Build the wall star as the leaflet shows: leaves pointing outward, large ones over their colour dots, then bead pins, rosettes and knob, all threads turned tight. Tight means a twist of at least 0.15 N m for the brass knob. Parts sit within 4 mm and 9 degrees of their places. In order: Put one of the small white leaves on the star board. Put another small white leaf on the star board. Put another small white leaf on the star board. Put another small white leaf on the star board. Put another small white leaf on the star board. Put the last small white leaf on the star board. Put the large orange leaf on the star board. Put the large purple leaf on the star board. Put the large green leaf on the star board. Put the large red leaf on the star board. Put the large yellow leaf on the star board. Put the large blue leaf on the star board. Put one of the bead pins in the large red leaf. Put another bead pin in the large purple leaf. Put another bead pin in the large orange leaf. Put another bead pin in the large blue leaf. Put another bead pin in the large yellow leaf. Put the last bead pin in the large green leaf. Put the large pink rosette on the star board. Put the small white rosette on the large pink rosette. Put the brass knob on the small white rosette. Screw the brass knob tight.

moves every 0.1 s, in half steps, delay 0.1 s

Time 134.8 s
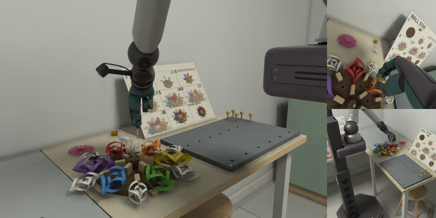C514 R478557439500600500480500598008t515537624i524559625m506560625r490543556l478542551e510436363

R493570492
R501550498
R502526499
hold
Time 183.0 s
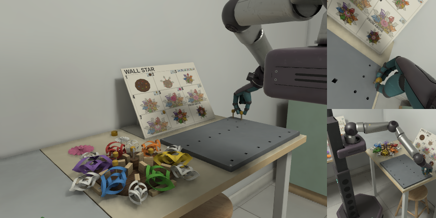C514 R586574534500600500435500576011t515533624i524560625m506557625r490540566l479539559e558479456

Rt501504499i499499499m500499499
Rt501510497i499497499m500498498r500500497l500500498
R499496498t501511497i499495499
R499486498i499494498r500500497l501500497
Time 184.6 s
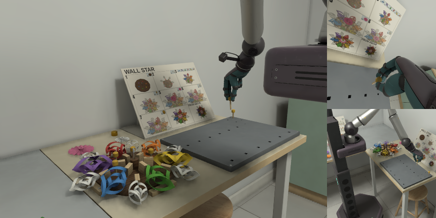C514 R566554511499600501480499598006t515535624i524559626m507554625r490541557l478541552e555429441

R399496365500586500500e311522329
R398496368502586499500
R398496368502586499500
R396498368502586499500
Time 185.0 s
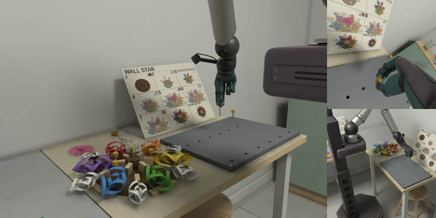C514 R551554490500600500525501597006t515535624i524559626m507554625r490543556l478542551e526430417

R395498371500586500500e419538328
R393498371500584500500e443536350
R393498371500584500500e462532374
R393498371502584499500e472532393
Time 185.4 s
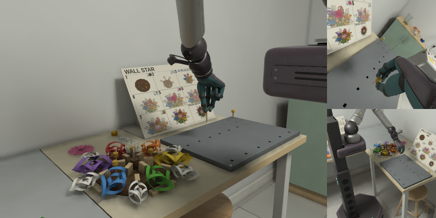C514 R535554470500600500565501576006t515535624i524559626m507554625r490543556l478542551e511436390

R395500371502586499500
R395500371500586500500
R395500371500586500500
R393498371500584500500
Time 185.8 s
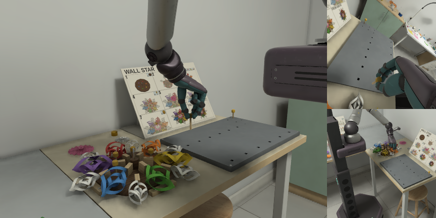C514 R519554450500600500592500540006t515535624i524559626m507554625r490543556l478541551e507440374

R393500371500584500500e486536469
R398502374500582500500t503513496i498490496m499497499e487538477
R405514386500576500500
R425536410498560501500
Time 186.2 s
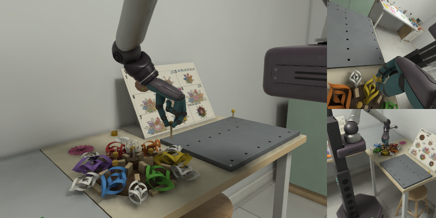C514 R503554430500600501600500496006t515535624i524559626m506554625r490543556l478541551e506444368

R446558437498544501500
R469578466
R485580486
R494566495501506502500
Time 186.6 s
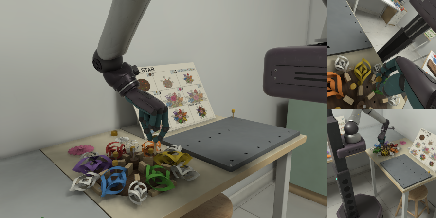C514 R493561417501600500595499469006t515536624i524559626m506553624r490543556l478541551e503452369

R500542500
R502522501
Ri498489496m500499500
hold
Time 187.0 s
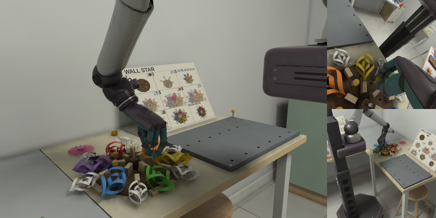C514 R492569417500600500594500466005t515536624i524559626m506553624r490543556l478541551e502458371

R502500499
hold
hold
hold
hold
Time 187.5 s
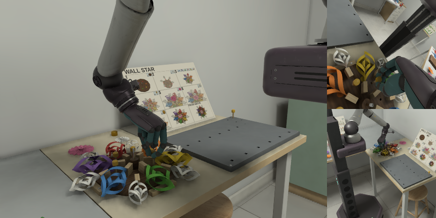C514 R492570417500600500594500466005t515536624i525559626m506553625r490543556l478541551e502458371

R504498501
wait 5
R504500501
R504502501
R504506501
R502510499i497488496
R502510499
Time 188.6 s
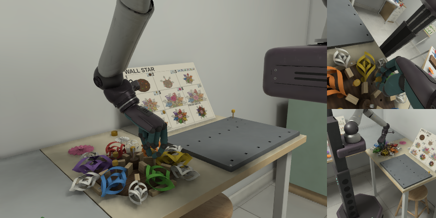C514 R492571417500600500594500466005t515536624i525559626m506553625r490543556l478542551e502458371

R502508499
hold
hold
hold
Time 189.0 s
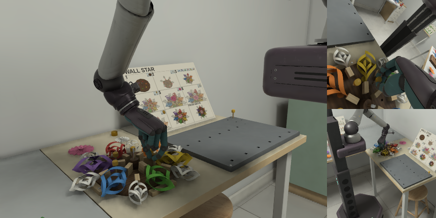C514 R492572417500600500594500466005t515536624i525559626m506553625r490543556l478542551e501459371

hold
R502500499
R502502499
R502508499
R502512499
R502512501
Rt503510497i497491497m501500500
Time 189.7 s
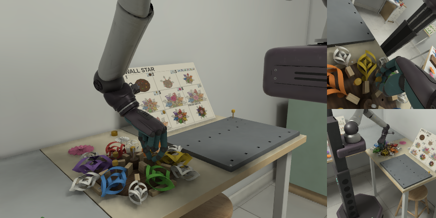C514 R492573417500600500594500466005t515536624i525559626m506553625r490543556l478541551e501461372

Rt501503499i499497499m501500500
Rt500499500i500501500m500501500
Rt500497500i501503500m500503500
R504498499t500495500i500505500m500506500
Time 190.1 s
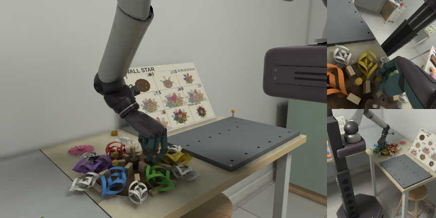C514 R492574417500600500594500466007t515535624i525560626m506553625r490543556l478542551e501461372

R504488499t500491500i500508499m500514500r500498504l500500503
R504476501t500494500i499505499r500499504l500499503
R506452505500496500500t500497500i499502499m500507500r500498507l501498506
R513434515500490500500i499499500m500501500l500499503
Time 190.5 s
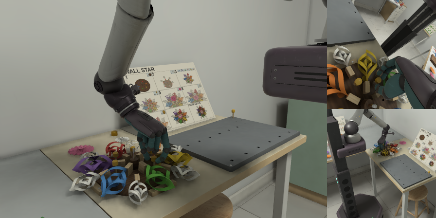C514 R492573417500600500594500466025t515527624i525567625m506566625r490541559l478541553e501460372

R529434541500474500500r500500503l500500503
R552448568500458500500r500500502l500500502e510462491
R572470600500442500500r500500502
R584484619500430500500
